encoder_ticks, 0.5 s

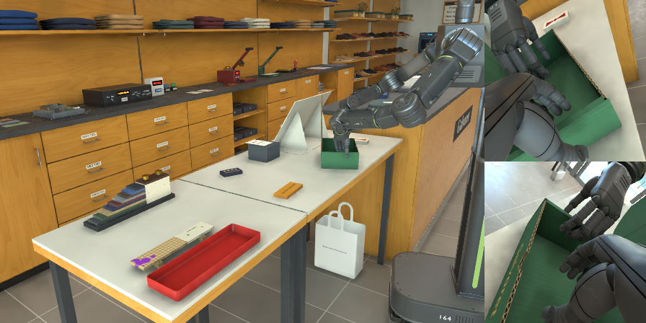R joints 49 25 -77 78 81 -46 -42, 479 0 876, -2 2 -100, 13 99 2, 44, tips 13 11 104, 18 67 105, 4 67 105, -11 68 102, -23 69 91. L joints 35 37 -55 81 85 -62 -53, 457 132 872, -17 -3 -99, -19 98 1, 46, tips 12 -11 104, 18 -67 105, 3 -71 105, -10 -68 102, -23 -70 92. Torso joints 859. Base. Camera 298 1811 1372, 34 -89 -31, -94 -35 -3
2603,2329,1169,2937,2967,1523,1570,44,13,11,104,18,67,105,4,67,105,-11,68,102,-23,69,91,2446,2469,1417,2974,3019,1341,1442,46,12,-11,104,18,-67,105,3,-71,105,-10,-68,102,-23,-70,92,859,0,0,2048

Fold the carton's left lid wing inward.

2544,2252,1167,2759,3020,1587,1415,44,12,11,105,17,68,105,4,67,105,-11,68,103,-23,69,91,2354,2645,1511,3150,3029,1491,1458,45,12,-11,104,18,-67,105,3,-68,105,-10,-69,102,-23,-70,92,860,0,0,2048
